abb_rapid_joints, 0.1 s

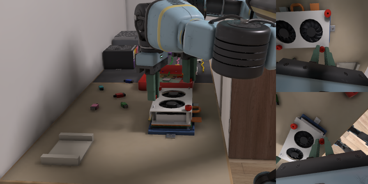R joints 130 17 -90 109 -82 90 -40, 420 -12 101, 0 -1 -100, -74 -68 0, 16. L joints 124 33 -84 97 92 -96 42, 534 146 102, 0 0 -100, 37 93 0, 16. Torso joints 328. Base. Camera 537 1070 409, 4 -95 -31, -100 -3 -4
T_ROB_R: MoveAbsJ [130.4,16.7,-89.9,108.8,-82.1,90.2,-40.4], vmax, fine, tool0;
T_ROB_R: g_MoveTo 16.3;
T_ROB_L: MoveAbsJ [124.3,32.8,-84.3,96.6,92.3,-96.5,42.1], vmax, fine, tool0;
T_ROB_L: g_MoveTo 16.2;
Set_torso [328.0];
Set_base [0.0,0.0,0.0];

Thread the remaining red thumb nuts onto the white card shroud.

T_ROB_R: MoveAbsJ [129.3,16.8,-90.8,109.2,-83.5,89.4,-40.3], vmax, fine, tool0;
T_ROB_R: g_MoveTo 9.1;
T_ROB_L: MoveAbsJ [123.0,32.6,-84.7,96.4,91.1,-95.5,41.9], vmax, fine, tool0;
T_ROB_L: g_MoveTo 9.3;
